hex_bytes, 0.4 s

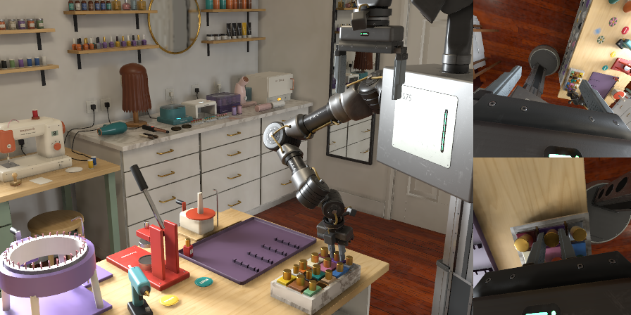R 333 804 1552, 17 97 19, 75 0 -66, 25. L 253 157 989, 0 100 0, -74 0 68, 110. Base. Camera 881, 0 28 96, 100 1 0

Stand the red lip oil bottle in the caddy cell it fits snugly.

80A7FF7DA800800800A3D800800800800800800000800800800
